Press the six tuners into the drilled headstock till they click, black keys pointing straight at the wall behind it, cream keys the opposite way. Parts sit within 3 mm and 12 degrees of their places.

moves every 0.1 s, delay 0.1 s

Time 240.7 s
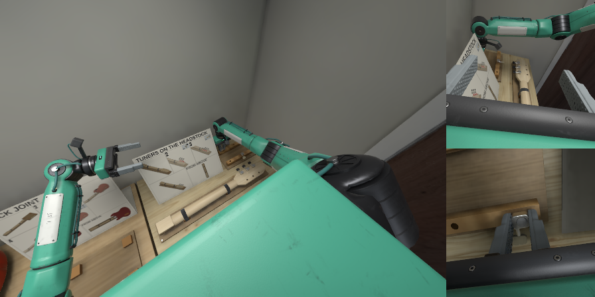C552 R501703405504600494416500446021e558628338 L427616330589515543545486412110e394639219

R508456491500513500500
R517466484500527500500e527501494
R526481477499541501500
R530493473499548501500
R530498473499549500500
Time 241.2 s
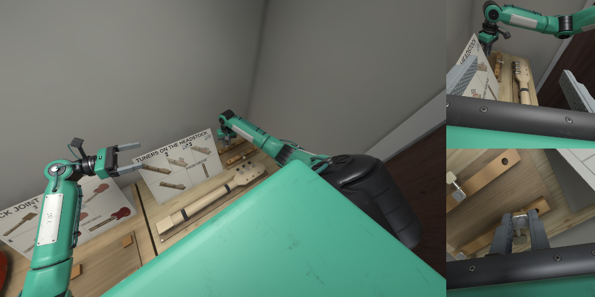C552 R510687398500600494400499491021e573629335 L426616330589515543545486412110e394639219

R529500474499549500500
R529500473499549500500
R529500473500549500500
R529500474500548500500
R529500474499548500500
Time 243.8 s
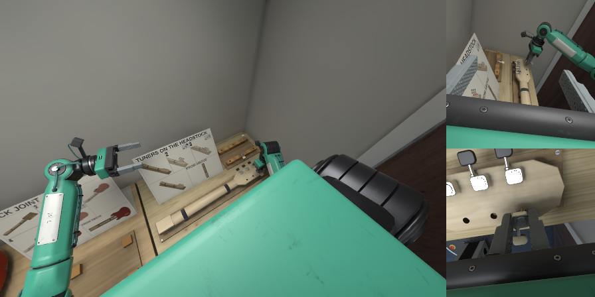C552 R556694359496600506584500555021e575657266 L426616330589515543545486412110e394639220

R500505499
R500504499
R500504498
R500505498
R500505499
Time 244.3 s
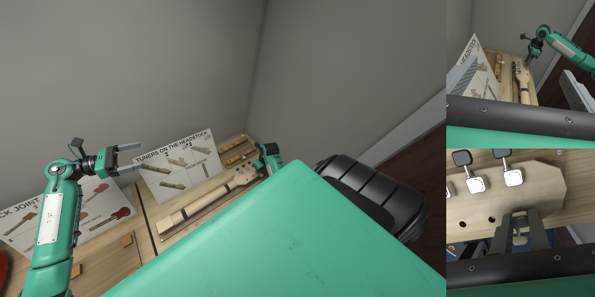C552 R556697359496600506584500555021e574657265 L426616330589515543545486412110e394639220

R500505499
R499504499
R499502499
hold
hold
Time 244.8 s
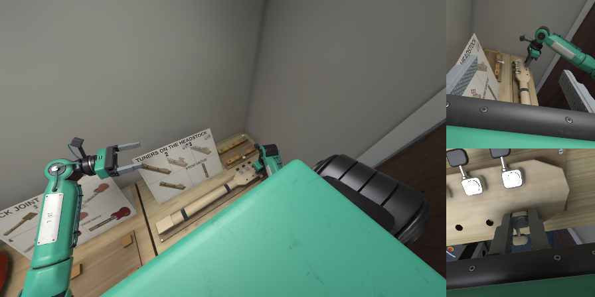C552 R556700359497600506584499555021e574657265 L426616330589515543545486412110e394639220

R500504499
R500508499e490502499
R500509499e485503498
Re487503498
R499503499
R500498499
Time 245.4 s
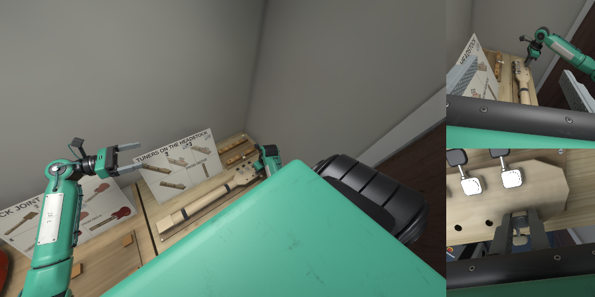C552 R556700360497600506584499555021e570658265 L426616331589514543545486412110e394639221

R500497498
hold
hold
hold
R499498499500500500514
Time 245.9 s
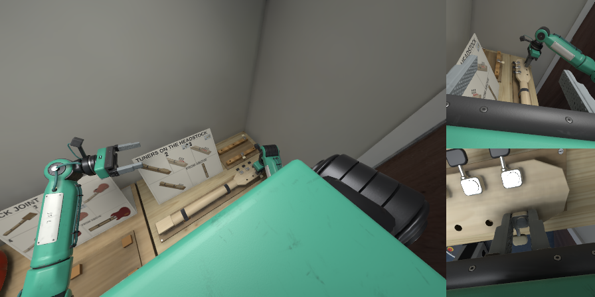C552 R556700359497600506584499555021e570658264 L426616330589515543545486412110e394638220

hold
R499497499
R499494499
R499486499500500501500
R499480502501500501500
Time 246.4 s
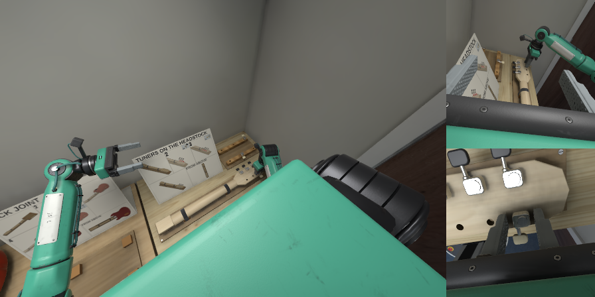C552 R556698359496600506584500555035e569658264 L426616330589515543545486412110e394639220

R493481514505500504500
R486485527510501507500e492501511
R481492533513501508500e490501511
R481497535514500508500
R480499535514500509500
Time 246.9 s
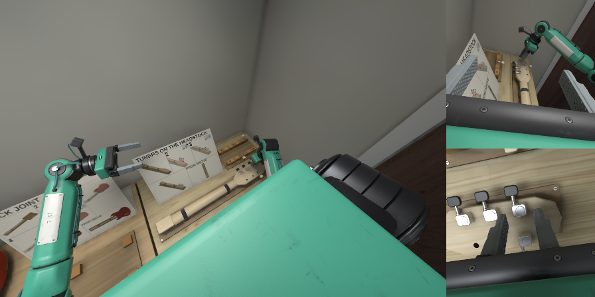C552 R549691371486597521584500554035e566658268 L426616330589515543545486412110e394639220

R480499535514500509500
R480499534514500509500e488501509
R481500534514500509500e490500509
R481505534514500509500e488500510
R482510531513501508500e489500509
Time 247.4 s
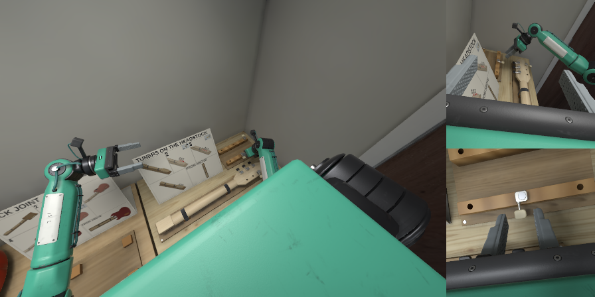C552 R538692391471585544584501554035e560659274 L426616330589515543545486412110e394639220

R488515520509501505500e492500506
R495518508505500503500
R499512501
R500504499
hold
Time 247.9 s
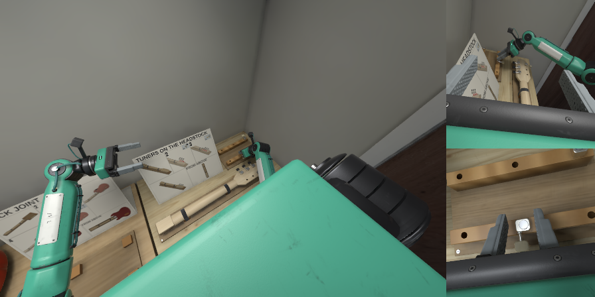C552 R534699399465577553584501554035e556659276 L426616330589515543545486412110e394639220

hold
R500507498
R500513498500499499500
R500513498
R500508499
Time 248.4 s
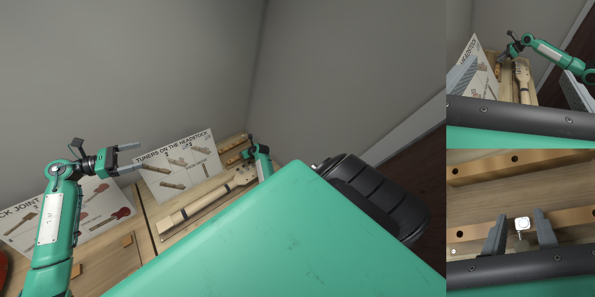C552 R534703398465577553584500555035e556659276 L426616330589515543545486412110e394639220

R500504499
hold
hold
R500499499501500500465
hold
hold
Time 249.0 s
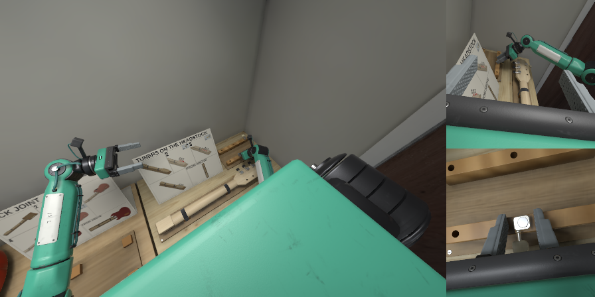C552 R534705398465577553584500555026e556659276 L426616330589515543545486412110e394639220

hold
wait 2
R501488499
R501475499
R501464496
R502459491e503500497
